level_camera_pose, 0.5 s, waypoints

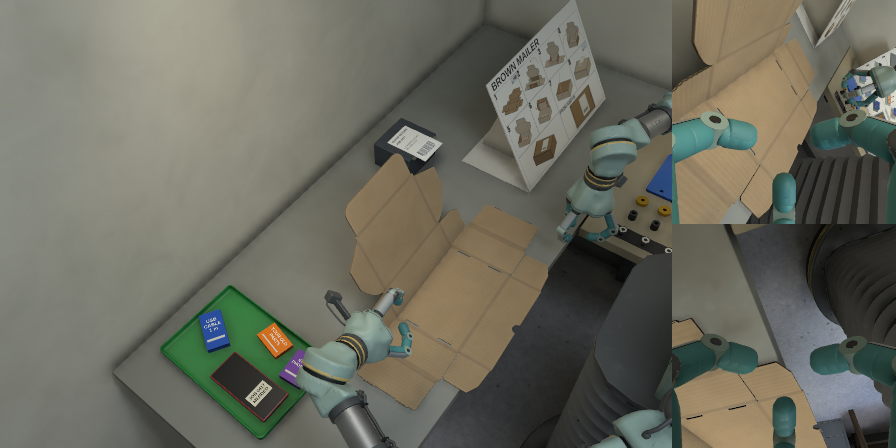R 432 1133 863, -12 99 -12, 10 -11 -99, 41, tips 0 -29 132, 24 15 132, -25 15 132. L 30 1033 628, 50 46 73, 29 -89 36, 42, tips 0 29 133, 25 -15 132, -25 -15 132. Base. Camera 1208, -6 77 63, 100 8 0
R608783466488599488510489401041t500500500i500500500m500500500 L507758407550546573529411536042t500500500i500500500m500500500 B500500500

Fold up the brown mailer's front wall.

R601784461487599493544500410041m500500501 L507762406528557578505418558078t500523514i520489515m480489515
